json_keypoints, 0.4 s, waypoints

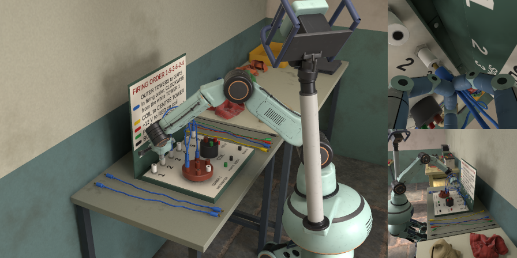R 579 74 109, 35 -65 -68, 32 -59 74, 2, tips 0 -6 128, 10 3 133, -10 3 133. Base. Camera -289 1432 1048, 41 -78 -47, -88 -47 0
{"arm": {"points": [537.2, 151.6, 190.0, 575.2, 80.1, 100.7, 582.3, 67.0, 116.9], "thumb": [0.0, -5.8, 127.6], "index": [10.2, 2.6, 132.7], "middle": [-10.4, 2.8, 133.2]}, "base": [0.0, 0.0, 0.000]}

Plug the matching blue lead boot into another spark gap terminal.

{"arm": {"points": [538.5, 151.3, 186.9, 575.4, 79.5, 97.5, 582.1, 67.6, 112.1], "thumb": [0.0, -1.2, 124.9], "index": [-6.7, -4.3, 119.2], "middle": [7.6, -4.1, 117.8]}}
